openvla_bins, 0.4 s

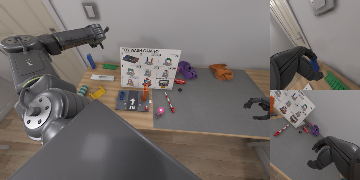R 492 91 377, 0 55 83, 2 -83 55, 34, tips 13 16 104, 20 62 105, 5 62 105, -8 34 55, -18 33 50. L -267 -326 671, 7 18 98, 87 46 -15, 44, tips 13 -11 104, 20 -67 105, 5 -67 105, -8 -34 56, -17 -33 50. Base. Head 36 56. Camera 624, 0 -55 -83

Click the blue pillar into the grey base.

128 128 127 128 128 128 106 128 128 128 128 128 128 128 128 128 128 128 128 128 128 128 89 134 137 131 108 76 138 128 128 128 128 128 128 128 128 128 128 128 128 128 128 128 128 128 128 128 128
